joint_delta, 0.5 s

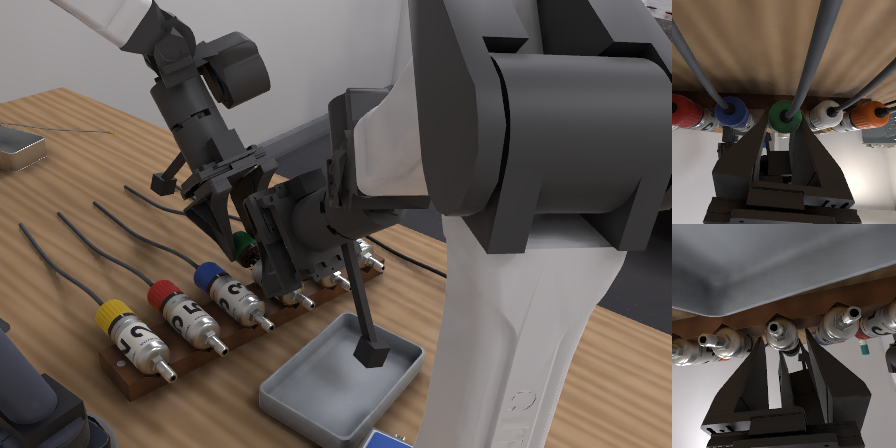R joints 44 3 131 3 66 -24, 296 5 841, 16 73 -67, -98 21 0, 47. L joints 27 2 126 34 51 -73, 315 89 843, -6 -68 -73, 96 -24 14, 31. Camera -172 -339 1267, 73 45 -51, 57 -82 8

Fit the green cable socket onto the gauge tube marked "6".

R500509506486499499496 L503503503491501504495
